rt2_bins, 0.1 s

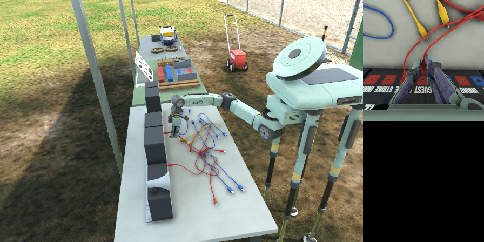R 776 -232 883, 18 1 -98, -2 100 0, 12. Base. Camera 820 1087 1808, -7 -85 -53, -99 12 -7

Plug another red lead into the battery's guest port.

0 130 128 128 128 128 128 255 128 128 128
